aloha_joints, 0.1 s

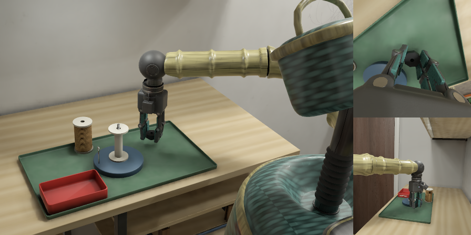R joints 105 16 80 89 -75 -85 -75, 755 111 54, 0 -1 -100, -56 -83 1, 32. Torso joints 448. Camera -429 436 805, 82 -28 -49, -29 -95 6
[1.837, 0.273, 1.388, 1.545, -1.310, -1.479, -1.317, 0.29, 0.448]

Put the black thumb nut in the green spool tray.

[1.820, 0.273, 1.370, 1.554, -1.327, -1.452, -1.258, 0.20, 0.449]
